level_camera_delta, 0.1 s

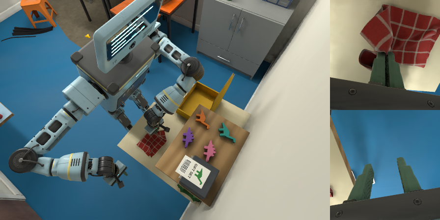R -265 1051 141, 15 98 -11, -60 0 -80, 40. L -94 1069 413, 0 100 1, -68 1 -74, 3. Base. Camera 1936, -3 89 46, 100 3 0

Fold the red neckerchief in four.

R500500500 L501500500500500500502 B500500500
